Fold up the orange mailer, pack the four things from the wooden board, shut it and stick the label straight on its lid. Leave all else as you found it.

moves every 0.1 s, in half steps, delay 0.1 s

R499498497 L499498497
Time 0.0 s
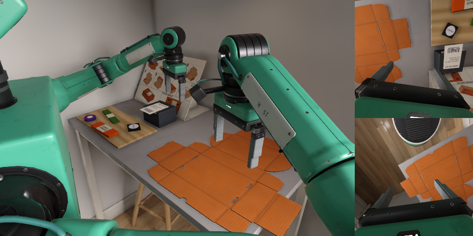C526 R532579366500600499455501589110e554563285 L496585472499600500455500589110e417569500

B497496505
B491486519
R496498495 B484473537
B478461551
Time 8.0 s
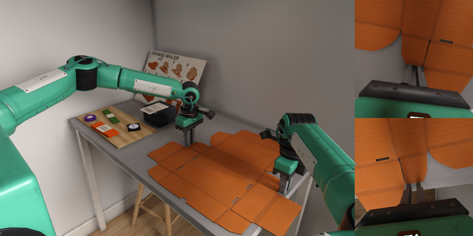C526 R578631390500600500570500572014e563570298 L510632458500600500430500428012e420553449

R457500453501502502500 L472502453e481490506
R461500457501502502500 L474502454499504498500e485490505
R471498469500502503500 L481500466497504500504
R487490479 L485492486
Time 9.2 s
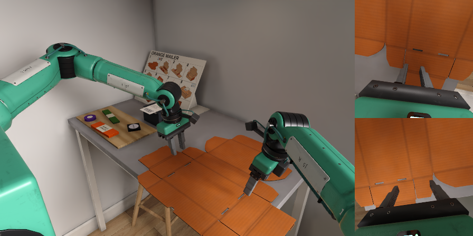C526 R553623389479595522572500570085e566575285 L499622430515599503428513432032e404543453

R444498533521500521500e496524501 L478494395504502480505
R470498518513500512500e497516503 L478494395503504479500
R488500505e497514503 L478496395503504479505
Re498506504 L479494396504502480500
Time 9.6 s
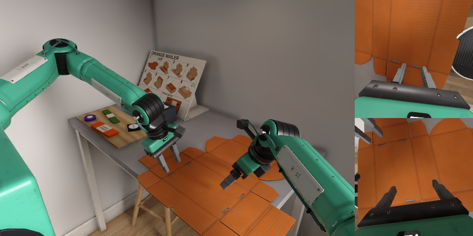C526 R542623396465587536572500569100e566580284 L494621407530595506430527434042e404540452

R499498498 L479494399504502480503
L481496413501502483500
L485496434501502486500
L491496465
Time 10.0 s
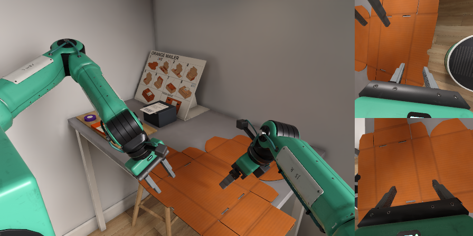C526 R541623396465586536572500569100e565581284 L490620386543590508433538436050e412540450

L497498487
L499500498
hold
hold
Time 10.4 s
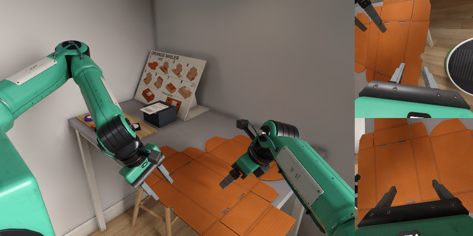C526 R541623397465586536572500569100e565581284 L489620381546588509434541436050e415541449

hold
R499498498
L498498501
hold
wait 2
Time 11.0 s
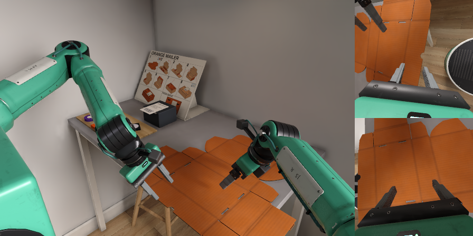C526 R541623396465586536572500569100e565581284 L489620382546588509434540436050e414541449

R500514500 L499522498503500497500
R500530500 L500544500506500495500
R498534501 L504556505506500492500e520542499
R497530500 L508552509508500491500
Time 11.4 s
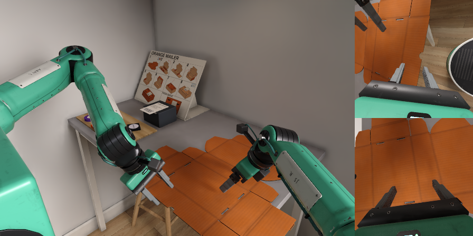C526 R542627397465586536572500569100e565582284 L489626382548587511435544438050e416545449

R499526498 L510524512508500493500
R499524498 L516492515506500495500
R499526498 L516468515
L515454514498500501500
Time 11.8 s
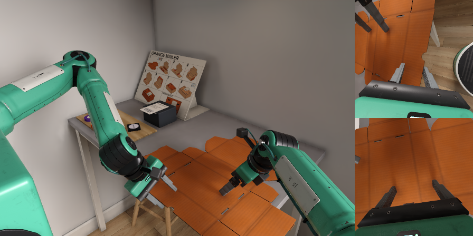C526 R542630397464586537572500569100e565584284 L492630384552584515437550440051e418549449

L520446520495500504500
L528448526494500505500e477454498
L538458536491500508500
L547468542486498512500
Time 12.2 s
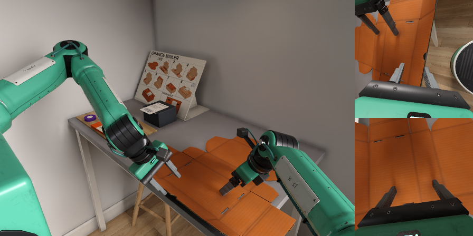C526 R542630397464586537573500569100e565584284 L495619388548587511435544438051e414541449

L545482543486498515500
L540492540485500516500
L536500535483500514500
L533508532483500514500
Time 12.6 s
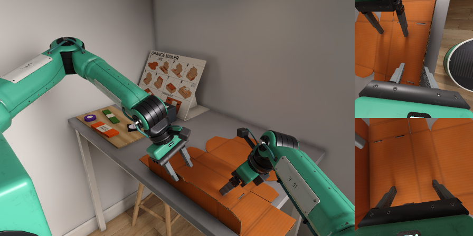C526 R542630397464586537573500569100e565584284 L503616395539592502431530434051e412539449

L528516526488500513500
L522520523491500511500
L520522520492500509500e519520497
L515522514492500509500e514516498
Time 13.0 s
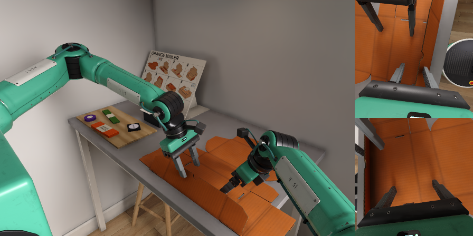C526 R542630397464586537573500569100e565584284 L510620401528596491428515432050e415543450

L493508495491500508500e503506500
L472496474491500508488
L462498464486500502500
L463506463482500494479
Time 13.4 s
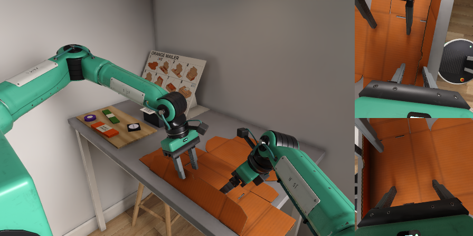C526 R542630397464586537573500569100e565584284 L507621398522596484428505431039e416544450

L467514468481500490500
L472520471482500489488
L482528482488500492500
L489536491492500497500
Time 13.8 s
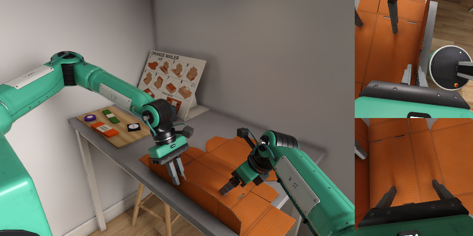C526 R542630397464586537573500569100e565584284 L500624392529592472428501430014e408550453

L497532497
L500524500
L500512500
L500506500500500500497
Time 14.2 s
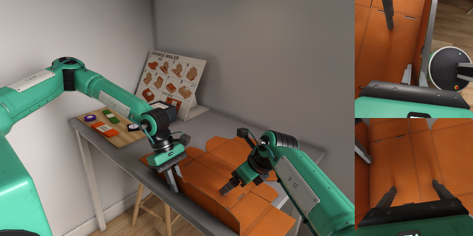C526 R542630397464586537573500569100e565584284 L499630391530591470428500430014e406555454

L500506500500500500486
hold
hold
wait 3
R507504499497498497483
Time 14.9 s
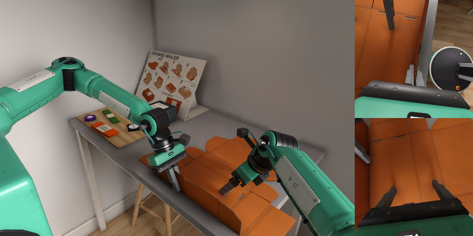C526 R542630397464586537573500569100e565584284 L500630392531590470428501431003e406555454

R518480500499500498461
R543460500504502502500
R560448499511502506469 L495506497500500503500
R580458497516502513500
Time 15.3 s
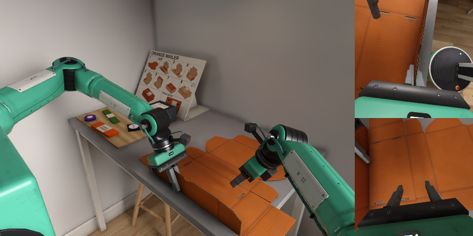C526 R546626397464585538573501568061e565583284 L500630392530590470428501431003e406555454

R592472497521504519481 L495502497498500501500
R598478497524506519500 L496486498495500497500
R598480497524506519485 L499466498489500491500
R597480499525506520500 L499448498487500488500e467498507
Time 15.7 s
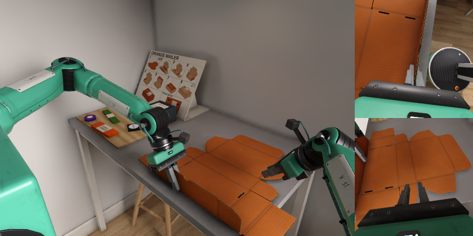C526 R569618397454572552575500566012e565585280 L500628392532589468428500431003e405555454

R593488501525506520495 L497444500485502486500e464502507
R583510508524508519500 L498450501487502488500e468508506
R566534515523508517500 L498464501489500491500e477506504
R546548526522510516500 L500482500493500495500
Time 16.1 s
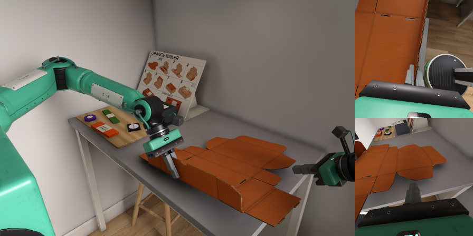C526 R587617397448556565578500563000e563589284 L500618392538583460427501431003e397555456

R524548534519510516500
R488532547512506511500 L499498498
R455512558505502503500 L496498498499500498500
R440500562 L496498498
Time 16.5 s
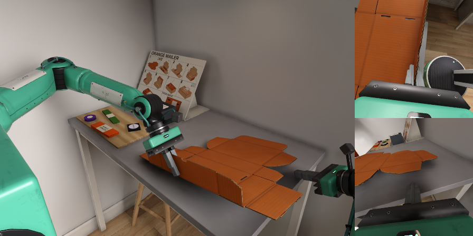C526 R591627407446539575581501558000e559596296 L500615392540581458427500431003e395555456

R440496559 L499502498500500500500
R447484548 L500524500507500508500
R458470534500498500500 L500548500515500514500
R471450512500494500500 L499558498517500517500
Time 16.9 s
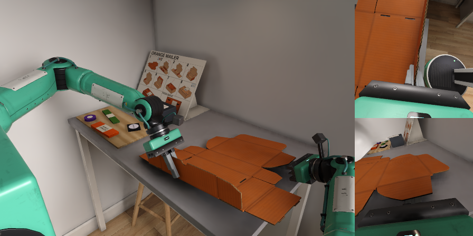C526 R580625418446540575581500558000e556598300 L500619392538584460428500431003e397555456

R477434491499492498500 L497558497517502517500
R474428473497488497500 L496552498512502511500e538502491
R465432462497484497500 L496540498505502506500
R453444451499480498500 L496528498
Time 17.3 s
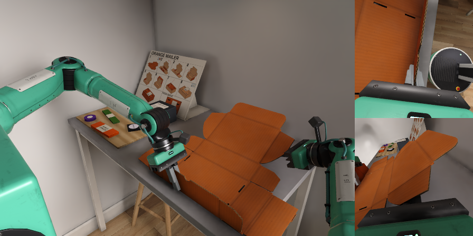C526 R575613417443541571578500563000e559594298 L500629392531590469428501430003e405555454

R447464445499478498500
R443486440496478498500
R439502439496478498500e509502455
R439520442496478495500
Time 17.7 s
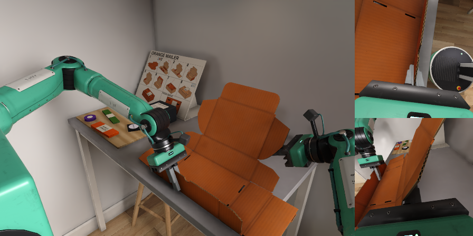C526 R562605403432544559566500575000e562592288 L500629392531590470428502431003e406554454

R442532447496478493500
R447544453493482492500
R452548460492486491500
R456544467492490491500
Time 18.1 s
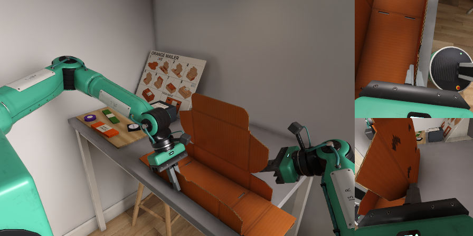C526 R552611393427548549556500583000e563594279 L500629392530590470428501431003e406554454

R461546473492496491500
R472540482495500491500
R480538489496500493500
R488530495496500495500
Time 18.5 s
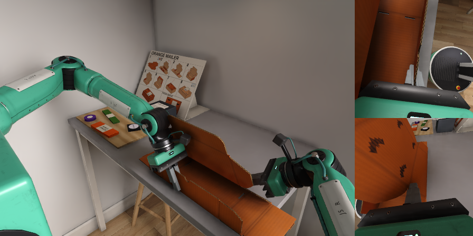C526 R544619387430555545553499585000e563596273 L500629392531590470428501431003e406554454

hold
hold
hold
hold
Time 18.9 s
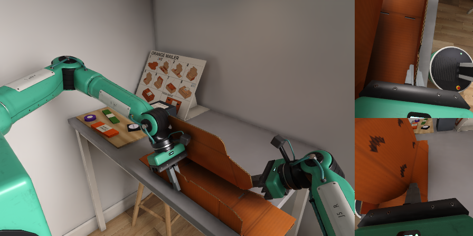C526 R544620386430556545553499585000e562596272 L500629392531590470428501431003e406554454

R493520501496498498500
hold
hold
hold
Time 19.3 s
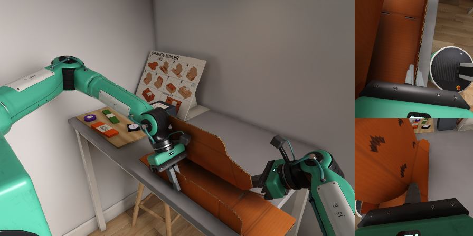C526 R543620386430556544552499585000e562596272 L500630392531590470428502431003e406554454

R509500508498506501500
R526484515501512504500
R548484519501520502500
R560490514499526498500
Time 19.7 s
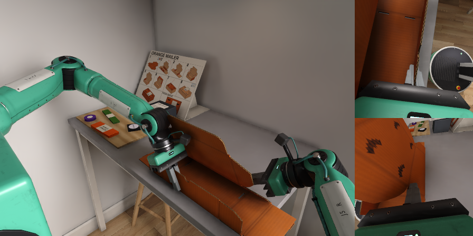C526 R547618388431554548557500582000e563596272 L500630392530590470428501431003e406554454

R557496501496528495500
R546502486493528492500
R538504480491526492500 L496522498
R533504477491526492500 L496520498
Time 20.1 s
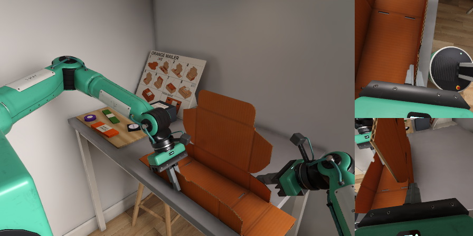C526 R558618387444559559573500569000e563593267 L500630392530590470428501431003e406554454

R523504478489524491500
R510502478485522489500
R497502481482520489500
R486502483482518489500e507468484
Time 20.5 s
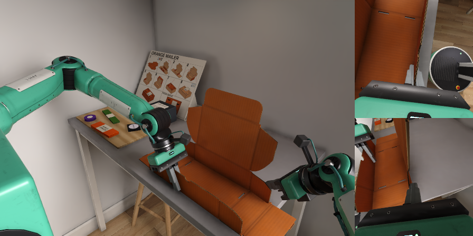C526 R562619383458567561583500556000e564589259 L500630392530590470428501431003e406554454

R473498487485520492500
R465496490489524494500
R455496497495526497500
R447494506497526500500
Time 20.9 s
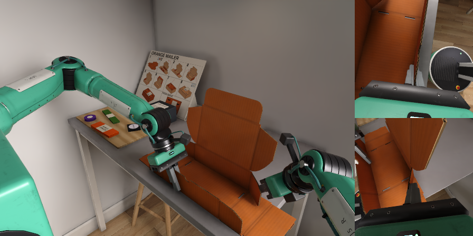C526 R557619380473576559591500542000e565583255 L500630392530590470428501431003e406554454

R439494521498524501500
R436492539500524500500
R449496557500522500500
R468500567501518502500
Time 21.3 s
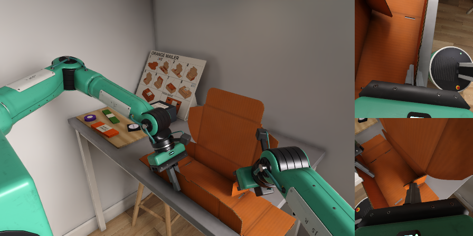C526 R544618386487577563598500522000e566582259 L500630392530590470428501431003e406555454

R493506562501512502500
R508504543500504500500
R503484510500496500500
R489460478500488500500
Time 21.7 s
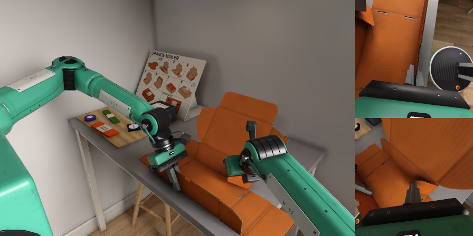C526 R543618397490577564599500515000e566584271 L500630392530590470428501431003e406554454

R480450449500482500500
R475454432500478500500e503474445
R475474416500474500500e498482428
R475490403500470500500e492490414
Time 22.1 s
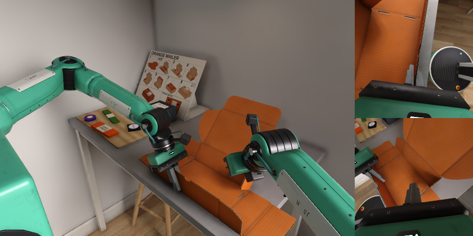C526 R538609385482576562596500529000e567579263 L500630392530590470428501431003e406554454

R472498397500470500500e487492408
R472500397500470500500
R473508402498470501500
R474522412498474501500
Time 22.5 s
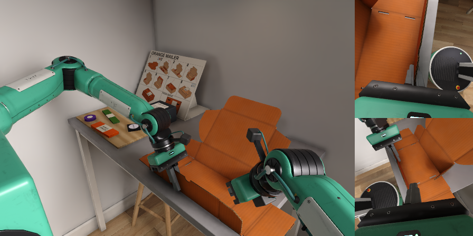C526 R533608366470576557588499547000e564577243 L500630392530590470428501431003e406554454

R479548442498482501500
R489566475
R516550513500492500500
R542522540500488500500
